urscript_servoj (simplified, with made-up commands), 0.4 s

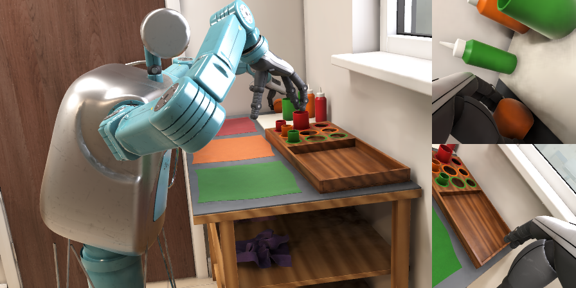R joints 136 58 -70 125 100 -86 42, 480 -180 218, 0 0 -100, 87 50 0, 96, tips 15 -12 123, 21 106 124, 4 106 125. L joints -9 97 24 66 93 -43 -29, 560 724 28, 2 41 -91, -100 5 0, 46, tips 15 -15 124, 21 -75 126, 4 -77 125. Torso joints 71. Base. Camera 405 -1194 442, -6 96 -28, 100 4 -9
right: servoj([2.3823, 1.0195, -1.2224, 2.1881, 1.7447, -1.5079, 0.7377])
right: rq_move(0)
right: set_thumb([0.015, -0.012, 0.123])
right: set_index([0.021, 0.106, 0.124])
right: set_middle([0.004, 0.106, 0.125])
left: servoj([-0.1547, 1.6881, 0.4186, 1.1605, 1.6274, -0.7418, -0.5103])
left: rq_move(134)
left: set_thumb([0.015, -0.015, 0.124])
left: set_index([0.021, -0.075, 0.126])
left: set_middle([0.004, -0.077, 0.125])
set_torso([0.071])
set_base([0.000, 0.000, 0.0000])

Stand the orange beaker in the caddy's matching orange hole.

left: servoj([-0.1447, 1.6864, 0.4199, 1.1635, 1.6201, -0.7515, -0.5077])
left: rq_move(174)
left: set_thumb([0.016, -0.034, 0.121])
left: set_index([0.021, -0.062, 0.123])
left: set_middle([0.004, -0.069, 0.123])
set_base([0.000, 0.000, -0.0001])
